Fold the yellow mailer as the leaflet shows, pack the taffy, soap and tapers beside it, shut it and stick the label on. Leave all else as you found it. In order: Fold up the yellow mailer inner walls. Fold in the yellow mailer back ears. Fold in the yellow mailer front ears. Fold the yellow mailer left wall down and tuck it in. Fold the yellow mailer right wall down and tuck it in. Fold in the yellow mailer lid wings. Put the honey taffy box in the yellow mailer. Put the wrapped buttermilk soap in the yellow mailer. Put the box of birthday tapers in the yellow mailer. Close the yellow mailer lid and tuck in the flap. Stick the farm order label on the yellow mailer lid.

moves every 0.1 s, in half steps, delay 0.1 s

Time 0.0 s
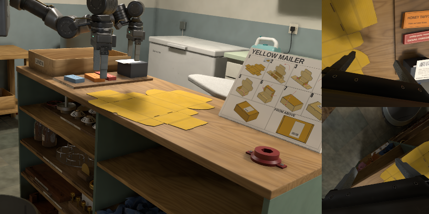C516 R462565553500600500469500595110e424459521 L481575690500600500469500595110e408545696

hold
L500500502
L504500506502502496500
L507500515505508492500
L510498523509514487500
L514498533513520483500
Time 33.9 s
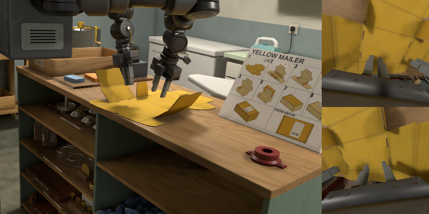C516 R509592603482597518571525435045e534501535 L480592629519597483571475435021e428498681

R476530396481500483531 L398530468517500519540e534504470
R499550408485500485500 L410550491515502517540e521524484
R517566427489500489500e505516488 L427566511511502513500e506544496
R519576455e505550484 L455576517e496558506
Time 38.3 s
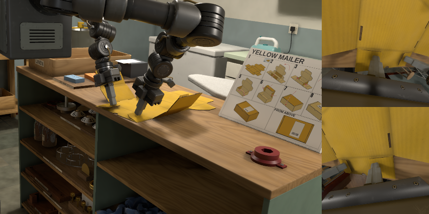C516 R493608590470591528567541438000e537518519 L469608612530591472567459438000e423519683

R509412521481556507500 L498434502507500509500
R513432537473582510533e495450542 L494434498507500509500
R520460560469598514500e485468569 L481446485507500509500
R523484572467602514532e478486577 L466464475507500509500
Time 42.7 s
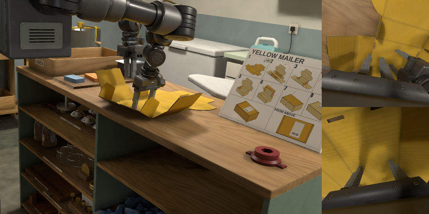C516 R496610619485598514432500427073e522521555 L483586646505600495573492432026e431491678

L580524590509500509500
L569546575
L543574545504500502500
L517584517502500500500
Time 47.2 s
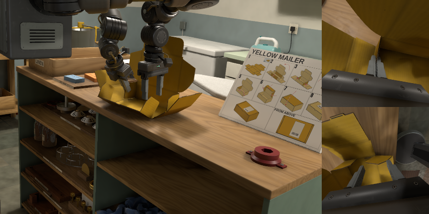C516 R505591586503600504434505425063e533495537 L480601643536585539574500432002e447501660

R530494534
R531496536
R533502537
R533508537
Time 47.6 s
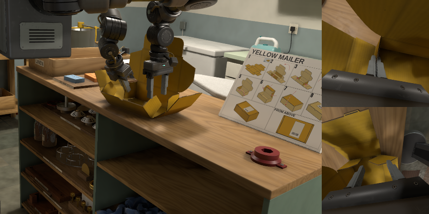C516 R510590591503600503434504425063e532495539 L480601643536585539573500432002e447501660

R532514534
R532520534
R530528534
R528532530502502498493
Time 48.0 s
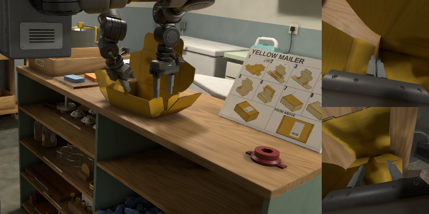C516 R516591597503600503434504425063e531496542 L480601643536585539573500432002e447501660

R516530521
R503526512502500498486 L502510498496500502518
R495520508e493506512
R504500502500500500506 L502500502500500500500
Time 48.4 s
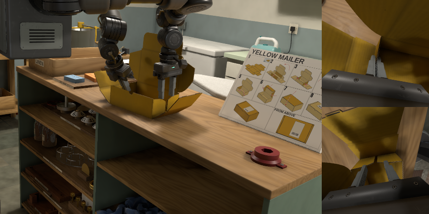C516 R519593600503600503433505426048e530498545 L480601643536585538573500432011e447501660

R504500502
hold
hold
hold
R498510500500500500497
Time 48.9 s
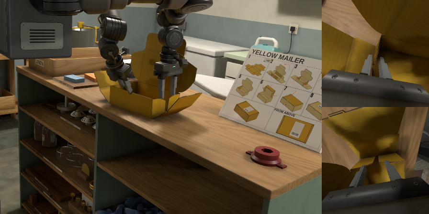C516 R519592601503600503434504425054e530497545 L480601643536585539573500432020e447501660

R496514500 L500494500
R494518502500500502493 L496460500496500500500
R494520502 L492424501490500499500
R494520502 L490418505484500499500
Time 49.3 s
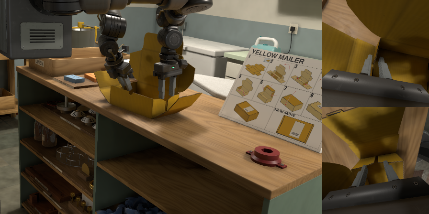C516 R519593601503600504433505426046e529498545 L479594643536586537573498432020e445495663

R494520502 L489436507480500497500
R494522502 L489450509478500494500
R494524502 L489456511478500494500
L483464519478498494500
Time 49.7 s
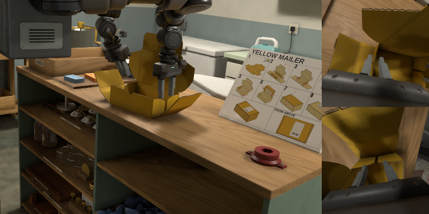C516 R518593601503600504433505426046e529498545 L477583644539588527573488433020e437488671

L476476526476498494500e409492572
L469484534476498494500e396502575
L467484540477498492500e384508572
L456482551473498488500
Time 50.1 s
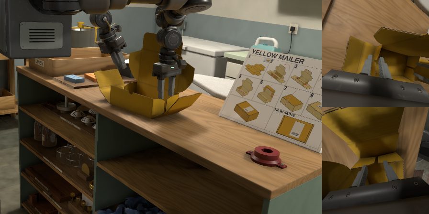C516 R518593601504600504433505426046e529498545 L471578649542590514573476437020e420485685

L445482564469496484504
L434488575472494476500
L432496579474494470508
L432510575478496466500
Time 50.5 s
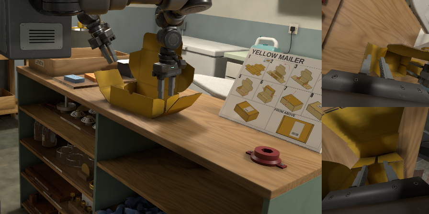C516 R518593601503600504433505426046e529498545 L460575661553585499570455445031e386492699

L439524568483496463507e296570487
L452550551487498461500
L469574534489498461507
L491594511492498469500
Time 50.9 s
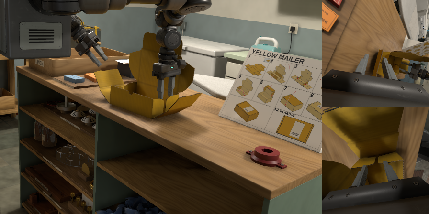C516 R518593601504600504433505426046e529498545 L449581672572569491558433453045e347506699

L508598495497498480500
L513570485
L509534489
L506506496
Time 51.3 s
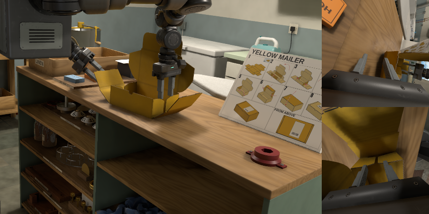C516 R518593601503600504433505426046e529498545 L449596672580559490549426455046e345518697

hold
hold
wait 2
L506504500
hold
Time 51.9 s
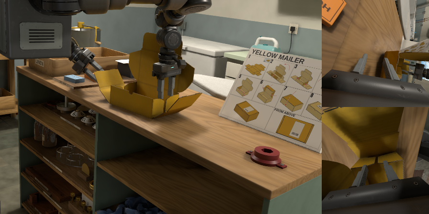C516 R518593601503600504433505426046e529498545 L449596671580559490549426455046e346518697

hold
L504502500
hold
hold
L528500478
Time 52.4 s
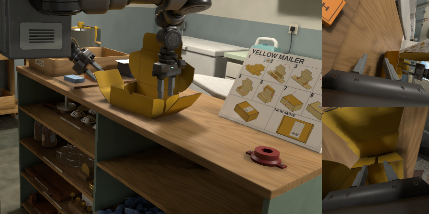C516 R518593601503600504433505426046e529498545 L450596671580559490549426455046e346519698

L551500456500500500510
L569492439e579520510
L573486437500500500512e585512510
L573482439
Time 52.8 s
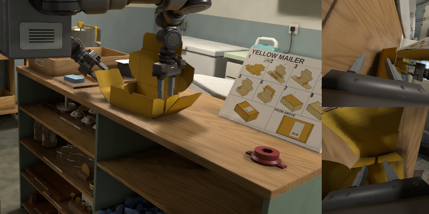C516 R518593601503600504433505426046e529498545 L460594661580559490549426455058e359522699

L569486441
L562492446
L556496452500500502500
L547496459502500504500
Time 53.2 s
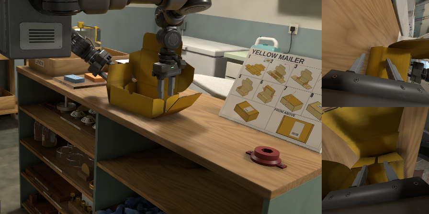C516 R518593601503600504433505426046e529498545 L471592651580559490549426455058e371524699

L543492465506500506500
L540490469507500509500e579476494
L538494471509500511500
L538500471511502515500
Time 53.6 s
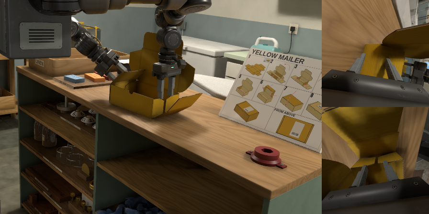C516 R518593601503600504433505426046e529498546 L479590644577563493553430452057e388522698

L534512472515502519500
L526522480520500524500
L517532489524500528500
L510538495526500530500
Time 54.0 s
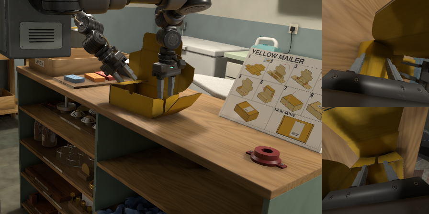C516 R517593601503600504433505426046e529498546 L483592640570572500560442445058e403516694

L510544495528500534497
L510542497530500534497e626464419
L508538499530500534500e617470414
L506534500528500532492e596480415
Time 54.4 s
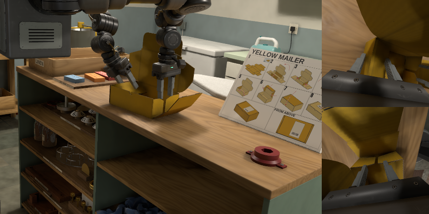C516 R517593601503600504433505426046e529498545 L484598639553583515569467436055e426508682

L502534504528500532479
L500526506524500528500
L500518504520500524490
L495512508513500515490
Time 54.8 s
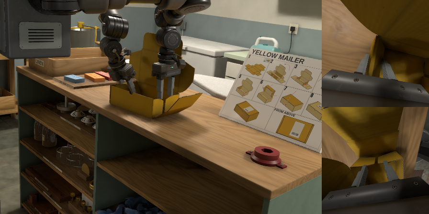C516 R517593601503600504433505426046e529499546 L482603641534588533574497432029e445504664

L495508510504500506490
L495506514500500500490
R502524496498500500500 L497504516502500500490
L499504516502498502490
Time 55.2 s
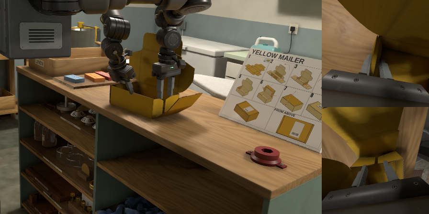C516 R517593601503600504433505426046e529499545 L482603642534588534573498432022e445504664

L499504514504498502490
L499506512504498504490
L499506510504500504491
L501508508504500504492
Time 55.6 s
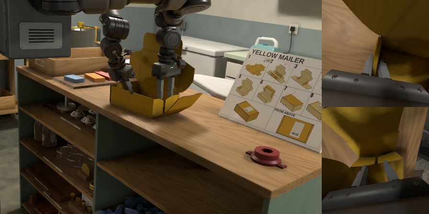C516 R517593601503600504433505426046e529499546 L481602643534588534573498432015e444504665

L501508508504500504493
L501508508502498504494
L504508506502498504495
L504508506500498502495
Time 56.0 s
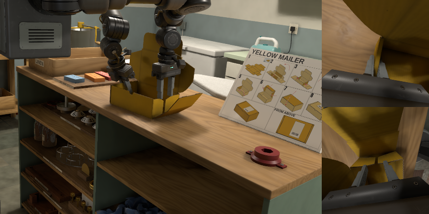C516 R517593601504600504433505426046e529499546 L481602643533587535573499432009e444504664

hold
L506508504500498502507
L506512504
L508518503
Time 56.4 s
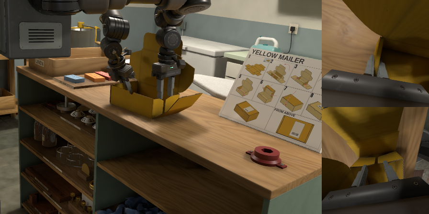C516 R517593601504600504433505426046e529499546 L481602643533587536573500432009e445504664

L508528503
L508536503498498500507
L506540500
L506538500
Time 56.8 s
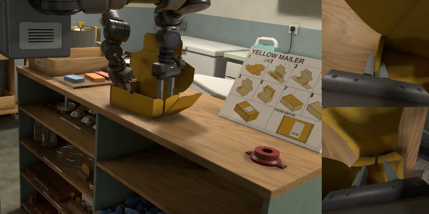C516 R517593601504600503433505426046e529499546 L481605643533587536573500432010e445506664

L506538500500500500507
L506542502
L508542503
hold
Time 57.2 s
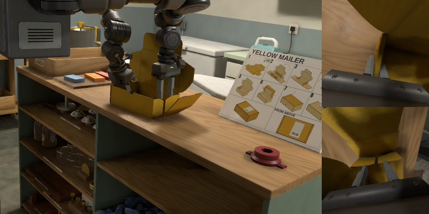C516 R517593601504600504433505426046e529499546 L481607643530590533574500432010e444507665

hold
hold
R518482497502492502500 L510528505509500493490
R538442495506482502500 L510522507
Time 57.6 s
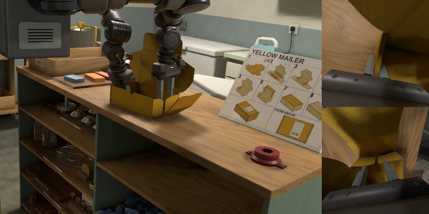C516 R517593601504600504433505426046e529499546 L481607643530590532573500432010e443507665

R561416486516464501500 L508520507
R570418469524448498500
R578440452532440496500e540462359
R583458440538438497500 L508520507
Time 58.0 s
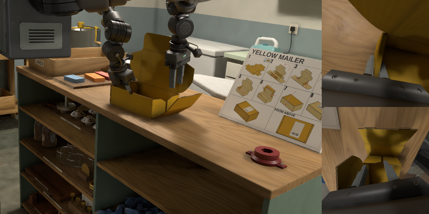C516 R528579597502599515455515412047e534490533 L481607642530590532572500431009e443507665

R585476434543438493500
R585484432549438488503
R585502434558436480500
R581520440564436475504
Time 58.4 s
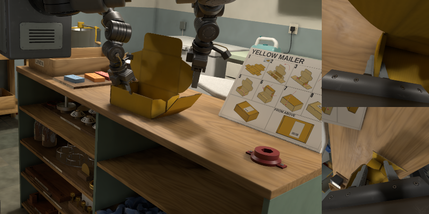C516 R543573584495590543495543410047e539490500 L481607642530590531572500431009e443507666

R566550453566436469500
R542576469565440467503e482592422
R513600489550452472500e488590471
R494604506536470479500e496582506
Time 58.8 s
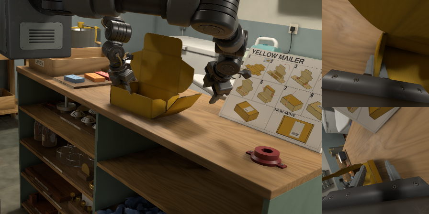C516 R554583575487566574539572442054e536506475 L481607642530590531572500431009e443507666

R487574513519484489500 Le516514479
R493536508
hold
hold
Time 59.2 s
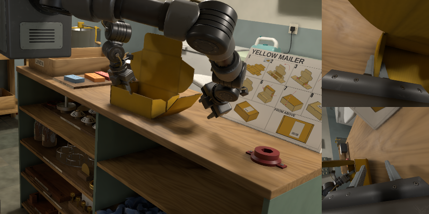C516 R552594576483558579549575455054e536516476 L481607642530590531572500431009e444506665

R502504504
hold
hold
R506504504
R506506504
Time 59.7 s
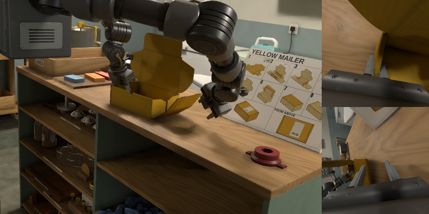C516 R552595576483559579549575455054e536517476 L481607642530590531572500431009e444506665

R506506504
hold
hold
hold
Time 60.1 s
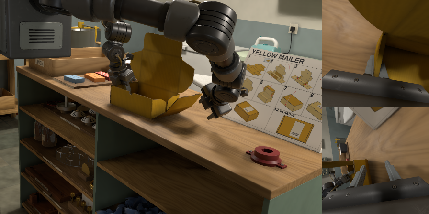C516 R553595577483559579549575455054e536517477 L481607642530590531572500431009e444506665

R473502514500506500500
R446502530500508500503
R429496545500508500500
R438490556
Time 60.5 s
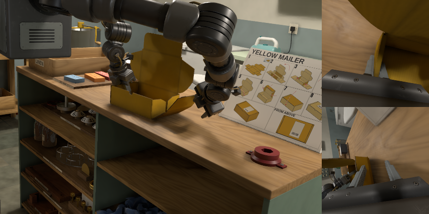C516 R544595581486559580547575453055e536518476 L481607642530590531572500431009e444506665

R441488560
R445490560
R448496554
R452500551
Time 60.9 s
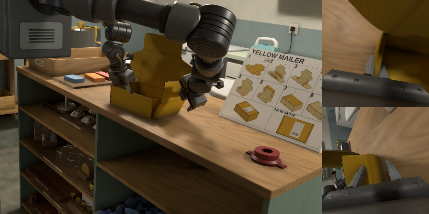C516 R534592591487559580547575453057e537519481 L481607642530590532572500431009e444506665

R459496545496500498500e509494545
R463492539492498495500e509488545
R469490536491500491500e509480543
R471494534489500489500e507486545
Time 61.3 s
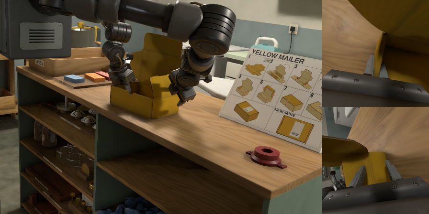C516 R526591599488561578549572451057e538518489 L481607642530590531572500431009e444506665

R471500534487500487500e506486553
R474512530483498485500e506482561
R480524525479498480500
R489532515476500476500
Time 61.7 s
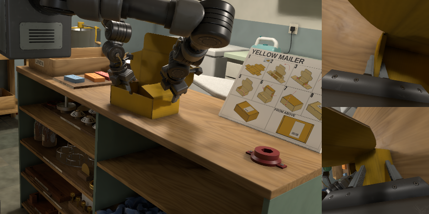C516 R520592605495570571557561444057e540515501 L481607642530590532573500431009e444506665

R495538510472500472500
R498540506468500472500
R498542506468500470500
R502540506468500470491
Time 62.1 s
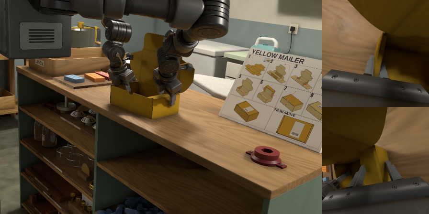C516 R519598606510582557566537434057e539511517 L481607642529590532573500431009e444506665

R504534502468500470500
R506530500468500472490
R506524498472500474490e467482596
R510520495476500478473
